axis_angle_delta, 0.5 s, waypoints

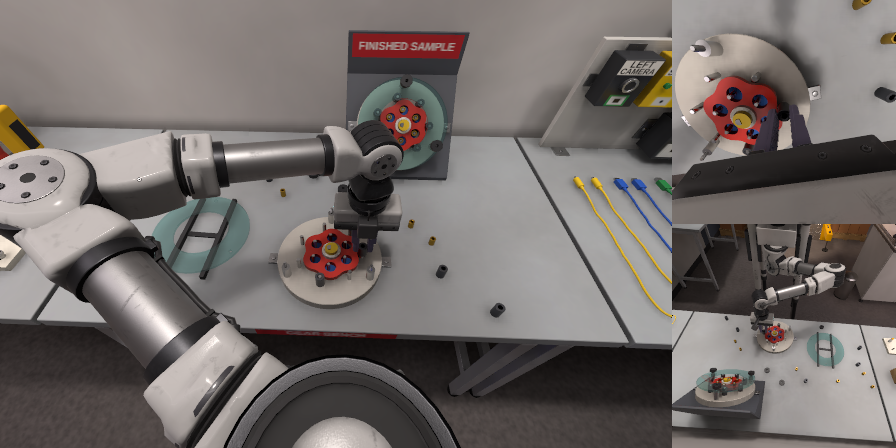R 599 -33 63, 0 0 -100, 1 -100 0, 17. Base. Head 3 50. Camera 247 4 549, 64 3 -77, 5 -100 0

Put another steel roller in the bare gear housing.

position: 0.0 0.0 -1.3; gripper: 0.0
base: 0.0 0.0 0.0
